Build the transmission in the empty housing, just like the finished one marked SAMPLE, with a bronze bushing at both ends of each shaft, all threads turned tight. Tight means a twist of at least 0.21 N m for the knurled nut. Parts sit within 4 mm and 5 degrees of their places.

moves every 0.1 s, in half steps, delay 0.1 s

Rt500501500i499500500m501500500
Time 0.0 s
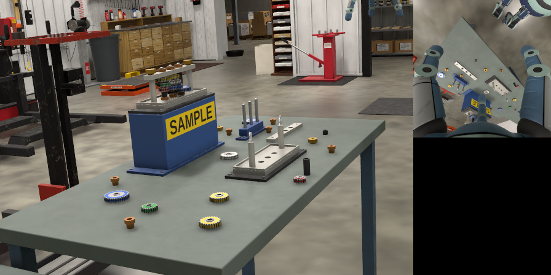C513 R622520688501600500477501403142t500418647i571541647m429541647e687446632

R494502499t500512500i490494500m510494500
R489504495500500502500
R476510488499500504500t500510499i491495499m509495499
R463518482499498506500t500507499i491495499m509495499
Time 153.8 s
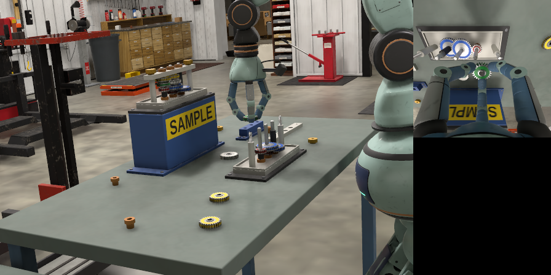C513 R522573609500600500413500450027t500478645i519510646m482511646e582449598

hold
hold
R508502502
R517504504
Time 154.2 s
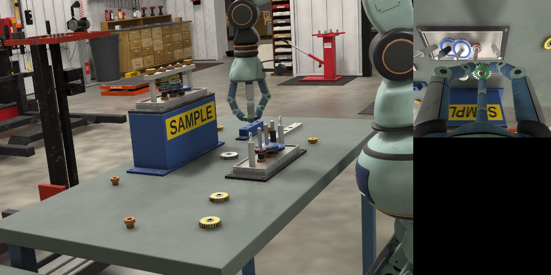C513 R522573609500600500413500450027t500478645i518511646m481510646e583449598

R523508506
R523512506
R516516504
R506518501
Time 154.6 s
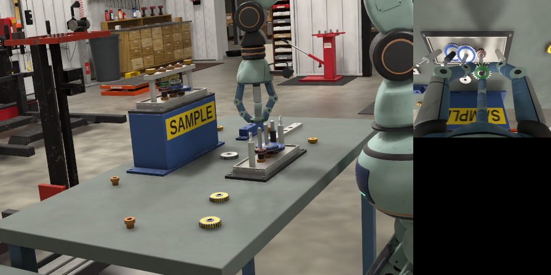C513 R527576610500600500414500450027t500478645i518511646m481510646e584449598

R500520500
R500520500
R500528500
R500536500
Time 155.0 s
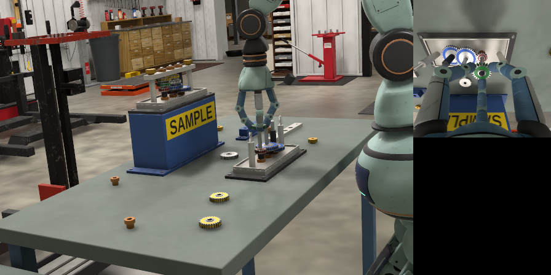C513 R527581610500600500414500450027t500478645i518511646m481510646e579450599

R500544500
R500546500
R500538500
R500524500
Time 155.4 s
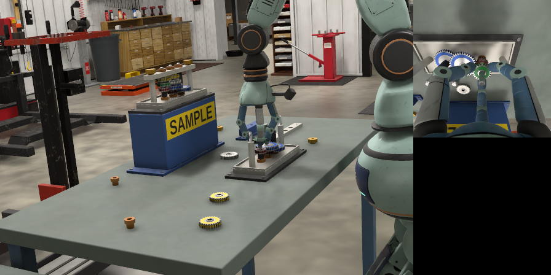C513 R527590610500600500414500450027t500478645i518511646m481510646e571454600

R500510500
Ri481489490m519490490
R500500500
hold
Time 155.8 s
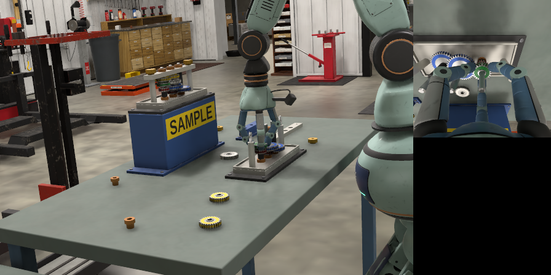C513 R527591610500600500414500450027t500478645i519510646m482511646e570454601

Rt500513494i482491491m517490491
Rt500506498i492496497m508495497
R500498500t500499500i500501500m499500500
R500492500t500497500i502501500m498501500
R500484500t500496500i503502500m496502500
R500464500t500487500i512507500m488507500
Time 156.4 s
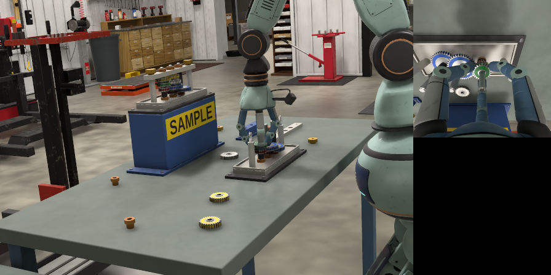C513 R527590610500600500414500450032t500476646i520511646m480512646e572453600

R500444500t500484500i515509500m485509500
R498436501t500488500m488507500
R496440507
R485460525500496500500t500498501
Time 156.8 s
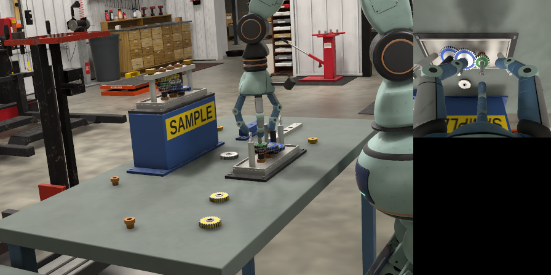C513 R527578611500600500414500450063t500460646i534519646m466520646e583449598

R472486546500490500500
R458512568500484498500
R448532584500478498500
R447550588500478500500
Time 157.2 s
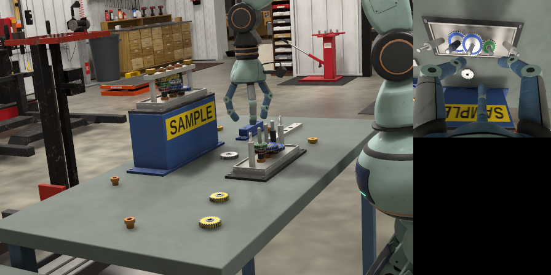C513 R520577622500600500418500442066t500459647i536520646m465520646e574453603

R449562586501478502500
R459564572501482502500
R468558552502488500500
R479546532
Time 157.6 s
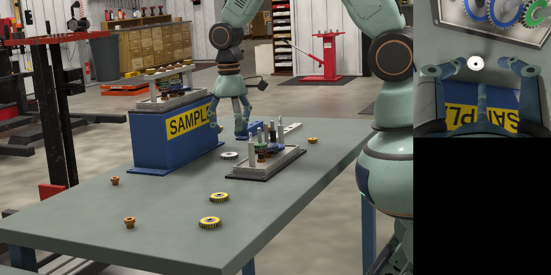C513 R510589639500600499428500431066t500459647i536520646m465520646e558462614

R489532518
R496516507501498502500
R500506502
hold
